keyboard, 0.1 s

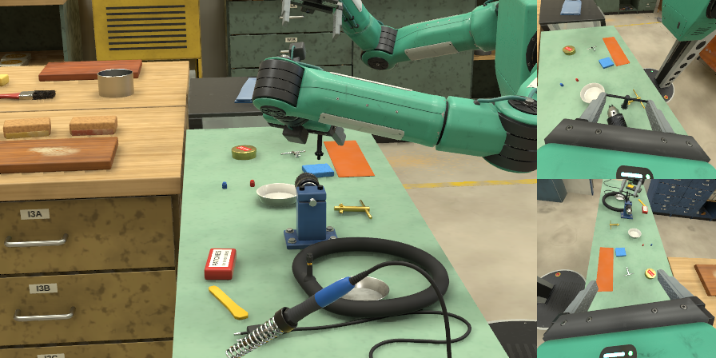R 91 358 2038, -8 63 -77, -95 -27 -13, 110. L 77 445 1478, 32 59 74, 90 4 -43, 73. Camera 1468, -1 34 94, 100 2 0

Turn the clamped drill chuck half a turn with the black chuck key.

L> a1 f1 l1 x9
